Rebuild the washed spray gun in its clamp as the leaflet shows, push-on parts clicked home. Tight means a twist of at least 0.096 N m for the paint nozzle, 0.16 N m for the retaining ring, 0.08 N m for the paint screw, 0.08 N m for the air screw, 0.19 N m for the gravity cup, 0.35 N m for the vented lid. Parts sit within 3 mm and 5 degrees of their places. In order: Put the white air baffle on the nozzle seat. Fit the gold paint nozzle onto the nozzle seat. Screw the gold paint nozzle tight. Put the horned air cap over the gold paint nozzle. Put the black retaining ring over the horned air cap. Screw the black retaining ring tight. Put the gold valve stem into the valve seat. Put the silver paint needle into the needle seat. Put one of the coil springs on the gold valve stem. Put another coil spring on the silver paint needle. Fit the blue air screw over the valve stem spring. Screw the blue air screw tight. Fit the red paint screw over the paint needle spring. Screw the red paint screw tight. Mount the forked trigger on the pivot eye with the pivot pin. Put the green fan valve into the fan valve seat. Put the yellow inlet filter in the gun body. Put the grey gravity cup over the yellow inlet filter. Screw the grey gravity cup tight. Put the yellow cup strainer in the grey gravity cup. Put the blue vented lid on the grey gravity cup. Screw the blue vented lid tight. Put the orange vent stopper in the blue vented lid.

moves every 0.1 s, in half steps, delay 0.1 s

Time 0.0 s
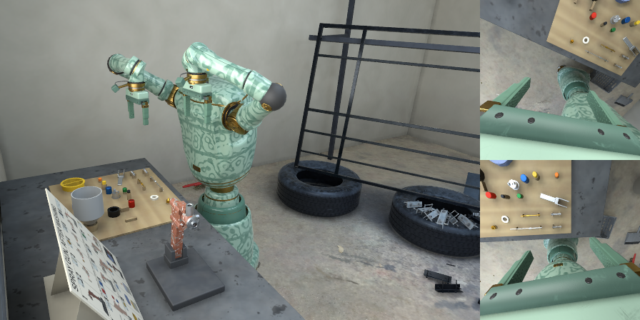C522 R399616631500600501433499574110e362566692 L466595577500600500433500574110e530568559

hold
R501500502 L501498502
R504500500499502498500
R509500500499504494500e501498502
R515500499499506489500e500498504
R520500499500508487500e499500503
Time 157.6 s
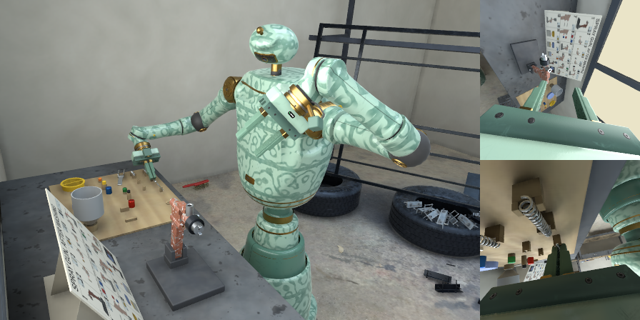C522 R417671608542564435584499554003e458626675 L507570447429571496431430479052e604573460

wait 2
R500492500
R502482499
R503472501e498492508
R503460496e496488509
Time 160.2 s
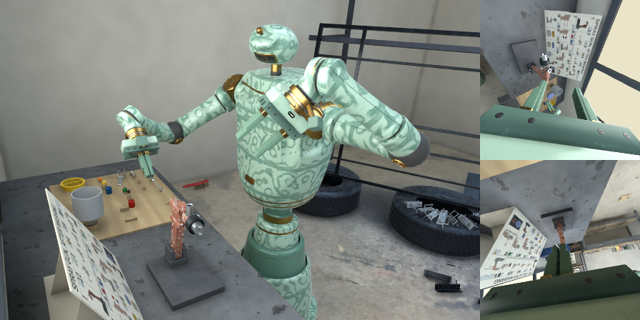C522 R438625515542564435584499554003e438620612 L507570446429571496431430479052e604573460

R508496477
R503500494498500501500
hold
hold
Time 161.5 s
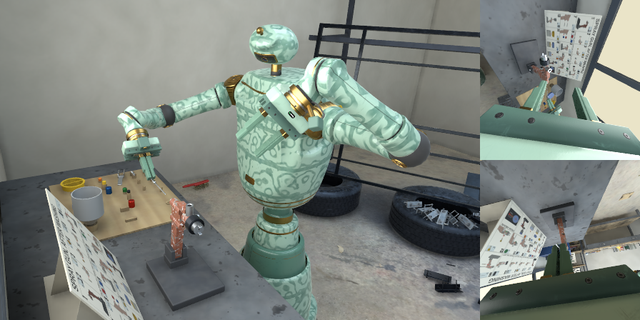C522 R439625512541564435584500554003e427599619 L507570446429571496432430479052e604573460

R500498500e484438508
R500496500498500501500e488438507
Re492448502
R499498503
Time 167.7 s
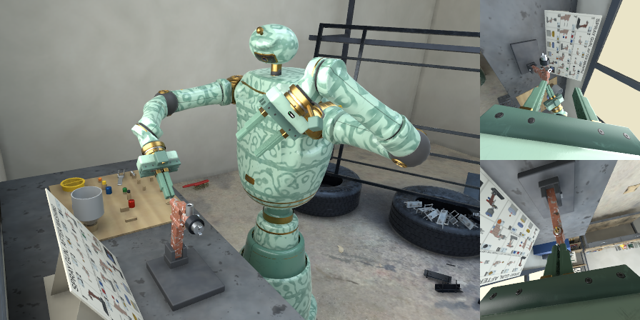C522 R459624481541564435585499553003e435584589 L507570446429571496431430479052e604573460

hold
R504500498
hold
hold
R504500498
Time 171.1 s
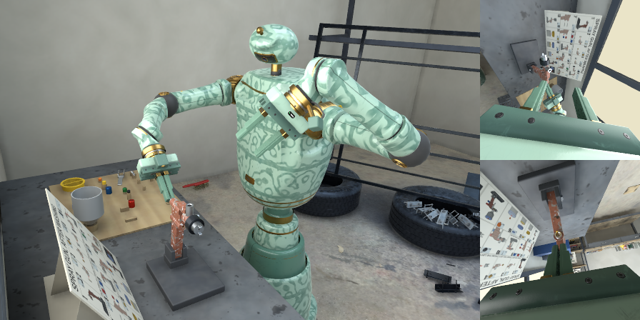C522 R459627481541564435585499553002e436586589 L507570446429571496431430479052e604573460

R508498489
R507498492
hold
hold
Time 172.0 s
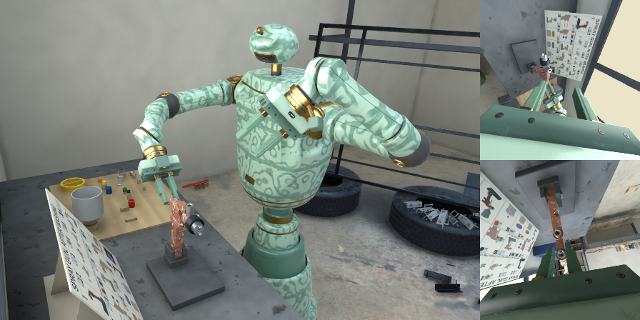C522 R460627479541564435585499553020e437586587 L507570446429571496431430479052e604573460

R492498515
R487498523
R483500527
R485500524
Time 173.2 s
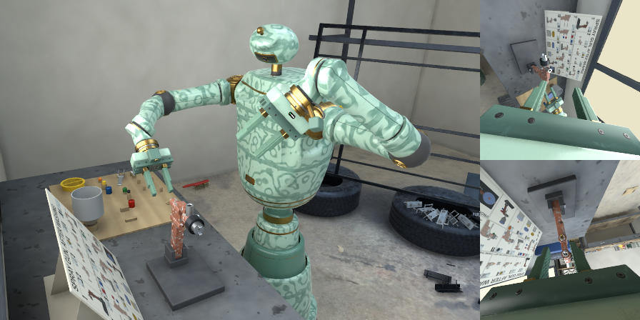C522 R449625493543563435584499554050e429587603 L507570446429571496432430479052e604573460

R420496563499498498500e482504555
R423500564498498496500e486506550
R423504568
R426508573499498498500
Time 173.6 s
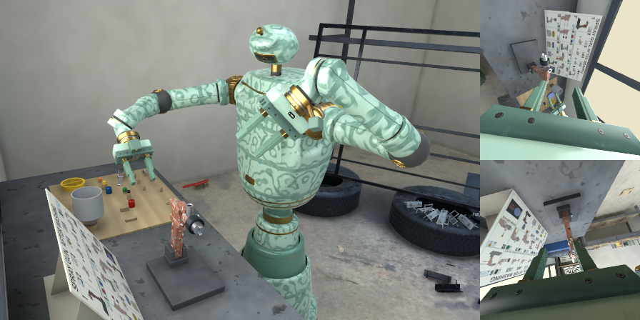C522 R431624507545561434584497555050e425589615 L507570446429571496432430479052e604573460

R431512575
R434514576497498499500
R438516579e500526547
R442520583499500498500e502530546
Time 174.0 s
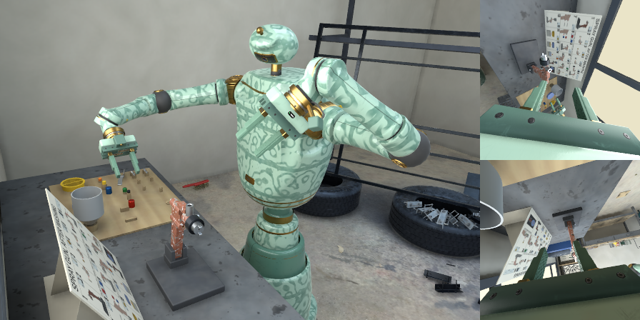C522 R416627523546559434583498556050e425593625 L507570446429571496432430479052e604573460

R448522586e503526548
R454522588e503516548
R457522589e507520546
R460522591500500500500e509520547
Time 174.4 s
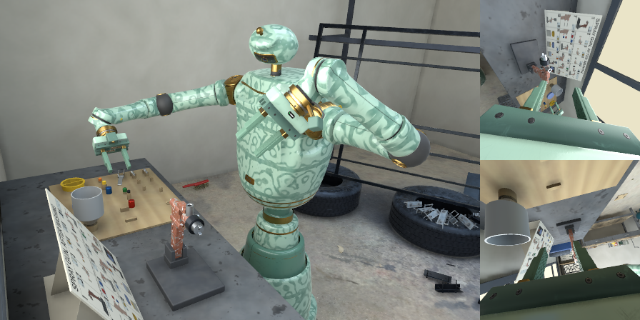C522 R405632542546559433583497555050e426598636 L507570446429571496431430479052e604573460

R466524593e510514549
R470522593500500500500e512514548
R475524597e514514547
R479526597
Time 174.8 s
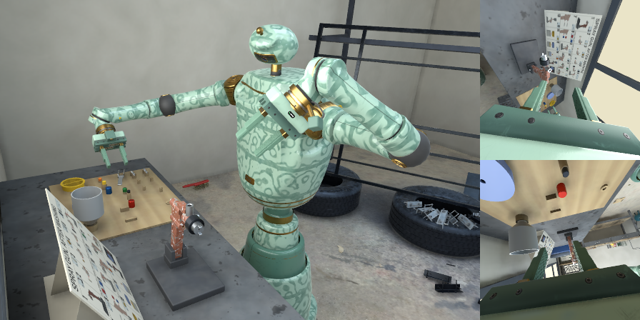C522 R397637563546559433583498555050e428601647 L507570446429571496431430479052e604573460

R483526595501500502500
R485526596e518510547
R489526599501500502500e520510546
R494526599
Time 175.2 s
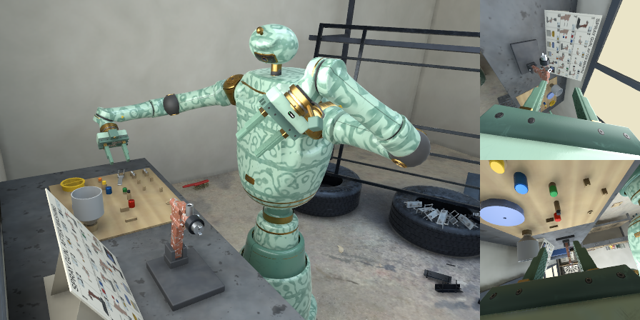C522 R393643584545559433584499555050e432603658 L507570447429571496431430479052e604573460

R496528599503500501500
R499532596504500503500
R500538593505502504500e521510534
R500544590505502504500
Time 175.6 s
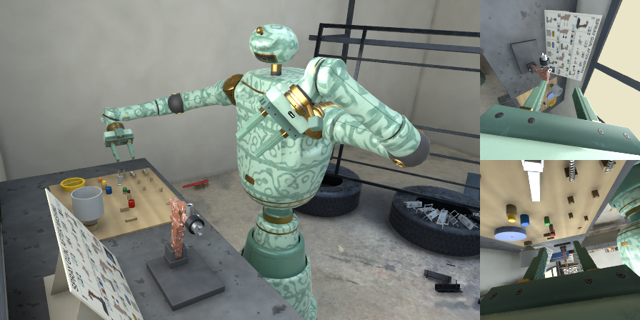C522 R392649606543561433584499554050e437603667 L507570447429571496432430479052e604573460

R499550575505500504500
R497548554504500503500e505520497
R497530529503500501500e503518494
R500510509503500501500
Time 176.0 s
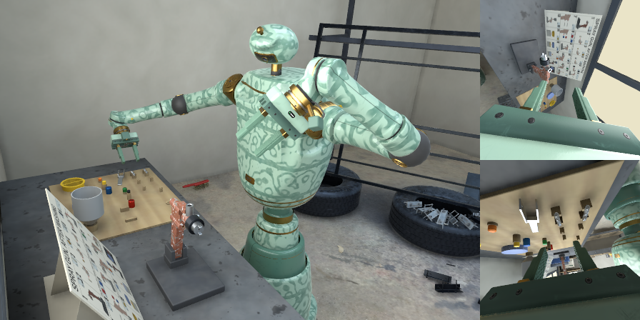C522 R392660620541563435585500553050e439607668 L507570447429571496431430479052e604573460

hold
hold
hold
hold
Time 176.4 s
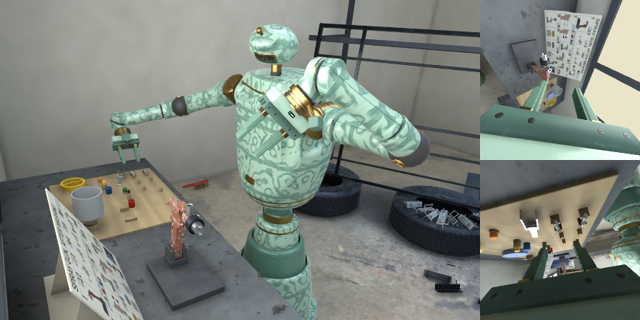C522 R392660621541564435585500553050e439606668 L507570447429571496431430479052e604573460

R499498498
R498498496
hold
hold
hold
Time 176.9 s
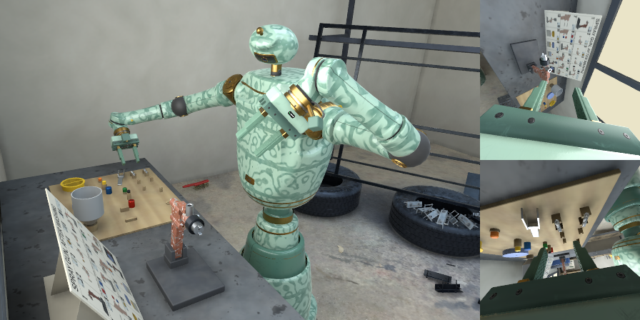C522 R392660620541564435585500553050e438606668 L507570446429571496431430479052e604573460

R501500502500500500473
hold
hold
R502498499
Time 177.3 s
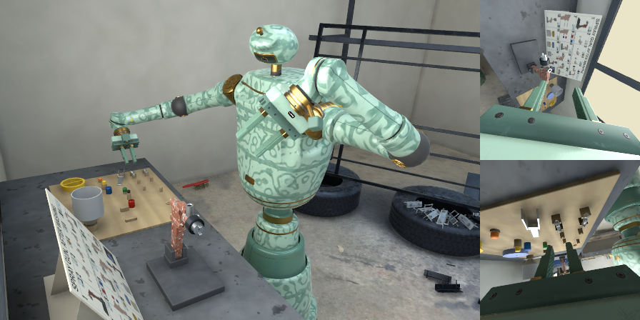C522 R392660621541564435585500553023e438606668 L507570447429571496431430479052e604573460

R502502499
R507524501
R512548501501498497500e505530479
R507546501
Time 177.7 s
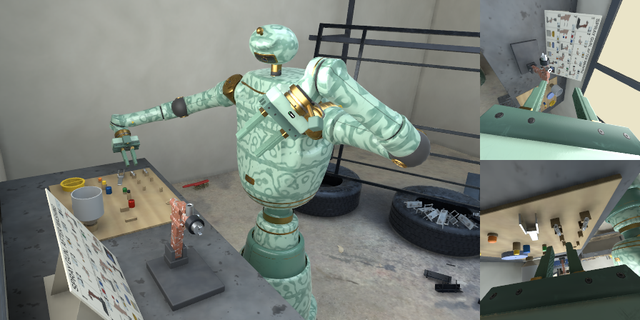C522 R393665620542564436584499554023e439610666 L507570447429571496431430479052e604573460

R503534501
R500520500
R502514499
R500506500
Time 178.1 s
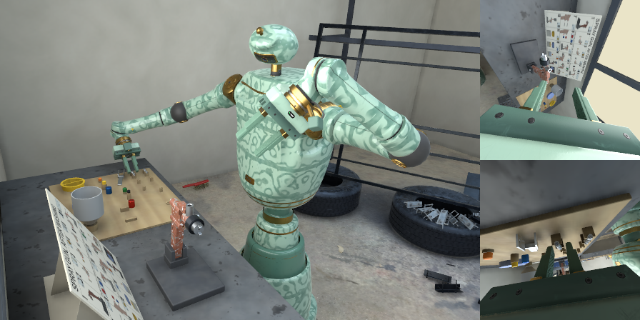C522 R393671620542564436584499554023e438612662 L507570447429571496431430479052e604573460

hold
hold
R501500502500500500476
hold
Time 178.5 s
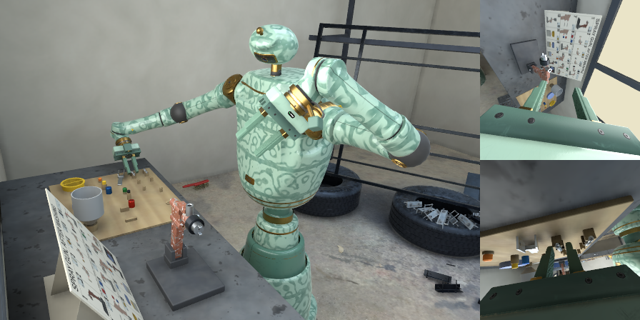C522 R393671621542564436584499554021e438612662 L507570447429571496431430479052e604573460

hold
hold
hold
hold
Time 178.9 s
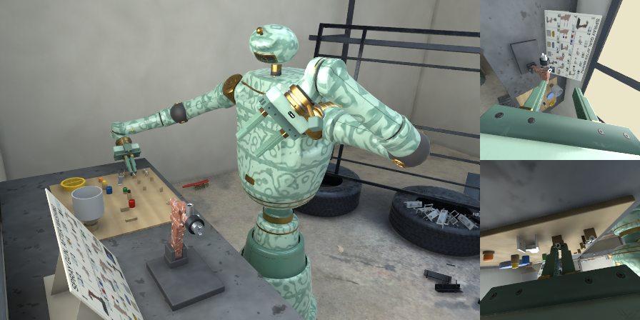C522 R393671621542564436584499554007e438612662 L507570446429571496431430479052e604573460

R500492500
R500482500
R502470499
R504460495
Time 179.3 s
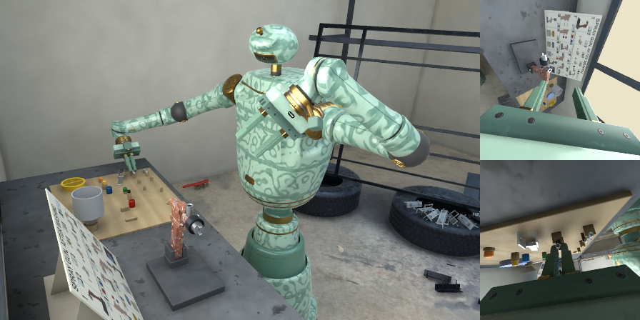C522 R393668621542564436584499554007e439611665 L507570447429571496431430479052e604573460

R514450470
R525444444
R535448425
R540454413
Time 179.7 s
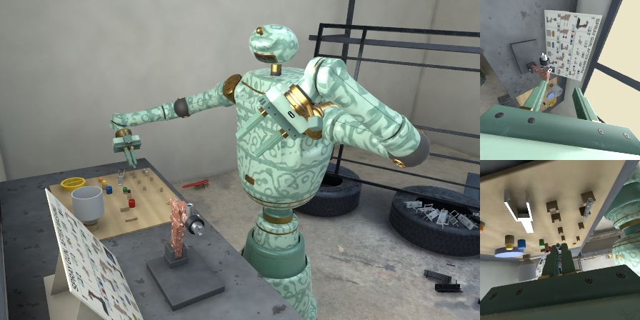C522 R398657610542565436584499554007e441607671 L507570447429571496431430479052e604573460

R542460408
R542466405
R542470405
R543474402
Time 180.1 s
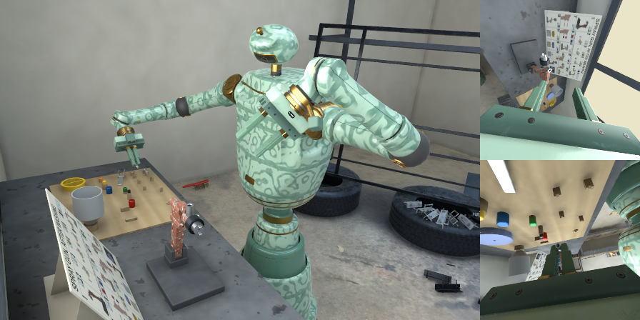C522 R407649589542564436584498554007e440608670 L507570447429571496431430479052e604573460

R543476402
R543480402
R541482403498502501500
R543482402
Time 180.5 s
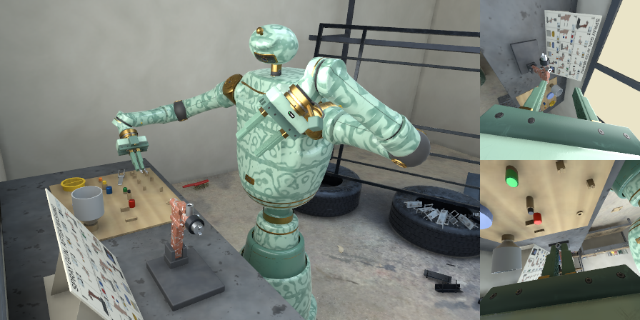C522 R416645568542564436584499554007e437611661 L507570447429571496431430479052e604573460

R545482401e490524439
R545484401497500499500
R543488402
R544488404
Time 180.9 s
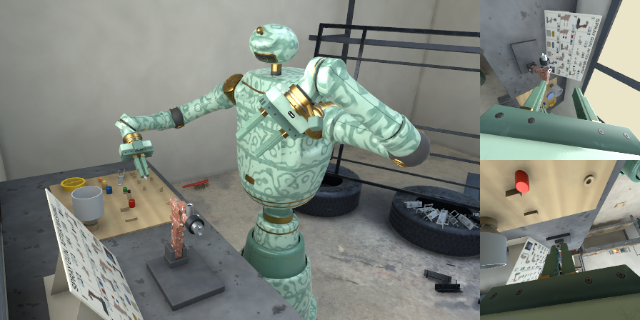C522 R426642546542563435584499554007e435616646 L507570446429571496431430479052e604573460

R544488404
R544488404
R546490403
R546490403
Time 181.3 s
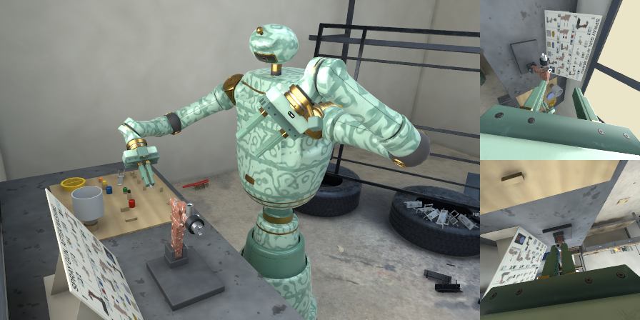C522 R436639525543563435584499554007e433617629 L507570446429571496431430479052e604573460

R545490406e511504415
R545490406
R543492414
R538492423
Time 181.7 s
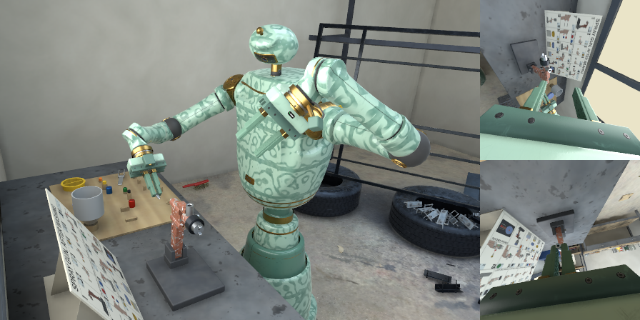C522 R446637504543563435584499554007e436616610 L507570446429571496431430479052e604573460

R532494440
R521494459
R509496479
R503498494
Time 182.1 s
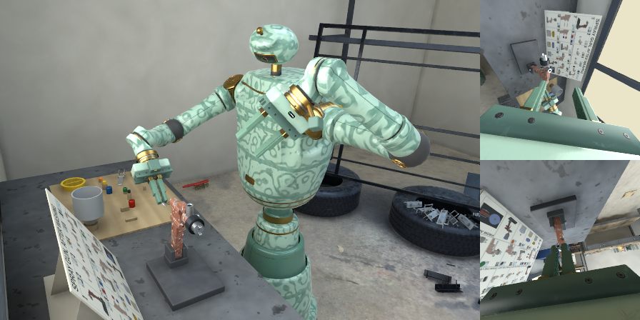C522 R451636495542563435584499554007e439614601 L507570446429571496431430479052e604573460

hold
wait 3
R499500503
R500500504
hold
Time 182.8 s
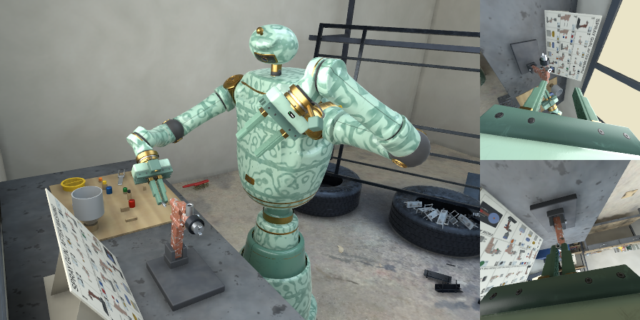C522 R451636495542563435584499554007e439615601 L507570446429571496431430479052e604573460

hold
hold
R513498482
R523498463
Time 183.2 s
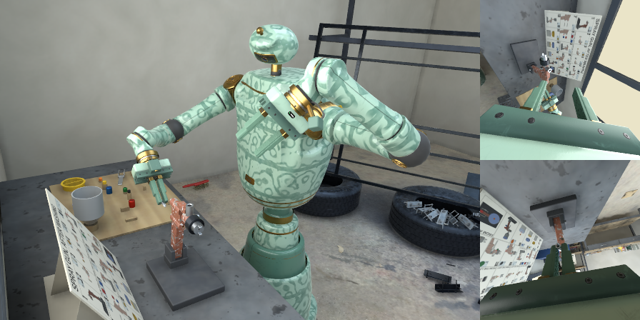C522 R452636493542563435584499554007e439614600 L507570447429571496431430479052e604573460

R527498456500502500500
R524498460
R515498476
hold
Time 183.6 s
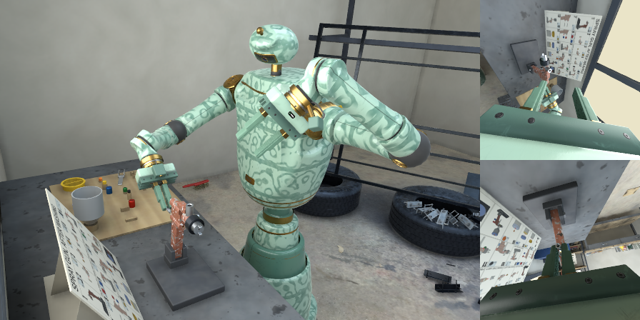C522 R457636485542563435585499553007e443613592 L507570446429571496431430479052e604573460

hold
hold
R503498496
R504498491
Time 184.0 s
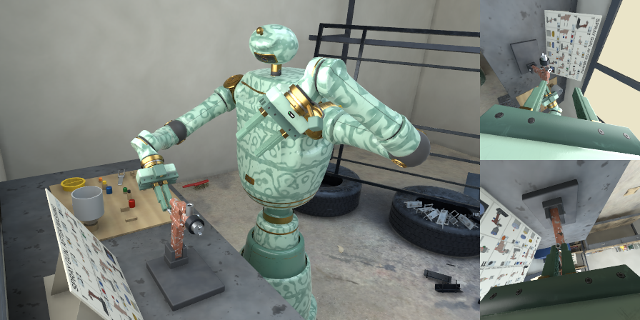C522 R457636485542563435585499553007e443613592 L507570446429571496431430479052e604573460

R507498487
R506498490
R504498495500500500500
hold
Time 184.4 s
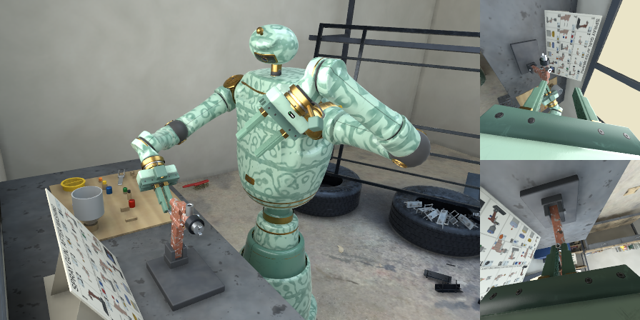C522 R458636483542563435585499553007e444612590 L507570446429571496431430479052e604573460

hold
R502498499
R503496496
R505496493
R507498492
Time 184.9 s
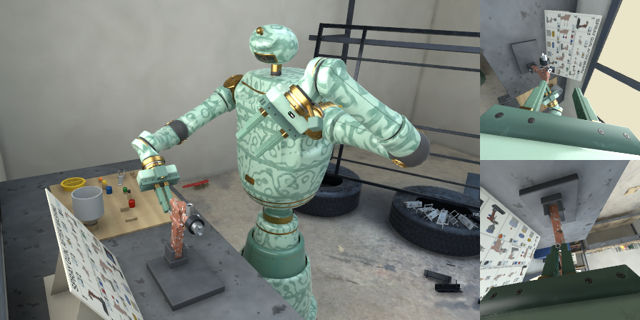C522 R458635482542563435585499553007e444612589 L507570446429571496431430479052e604573460

R507498492
R505498493
hold
R503498494
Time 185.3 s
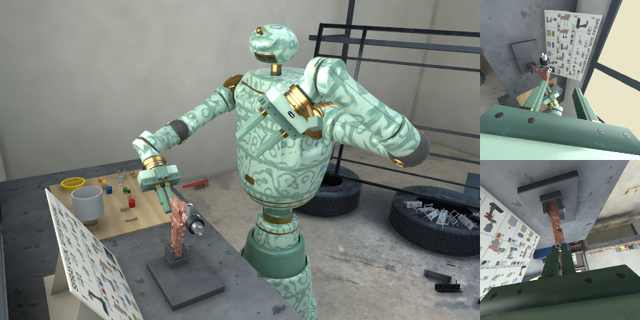C522 R459635481542564435585499553007e445611588 L507570447429571496431430479052e604573460

hold
hold
hold
R501500502
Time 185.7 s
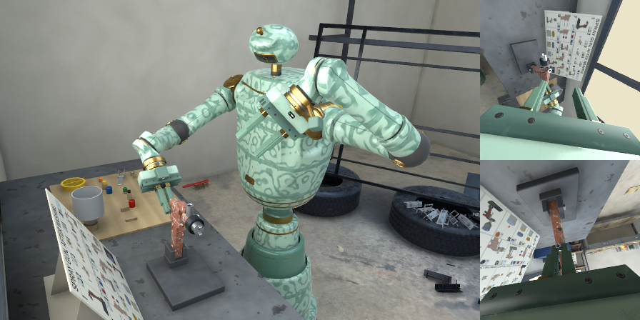C522 R459635480542563435585499553007e445611587 L507570446429571496432430479052e604573460

R503500501
R504500498
R506500494
R506500494
